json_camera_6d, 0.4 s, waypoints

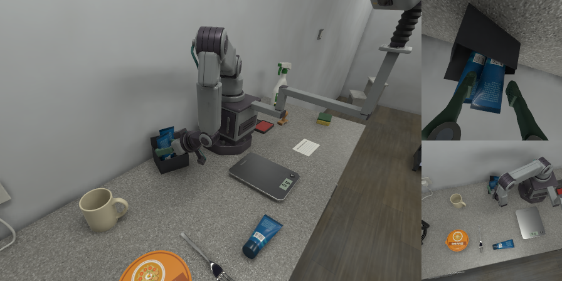R -154 25 756, -69 17 70, -59 43 -68, 60. Camera 539, 2 -84 -54
{"arm": {"position": [-0.154, 0.025, 0.756], "rotation": [0.415, 0.887, 0.202, -0.589, 0.431, -0.684], "gripper": 0.060}}

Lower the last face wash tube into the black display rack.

{"arm": {"position": [-0.060, 0.015, 0.661], "rotation": [0.590, 0.749, 0.301, -0.347, 0.572, -0.743], "gripper": 0.080}}
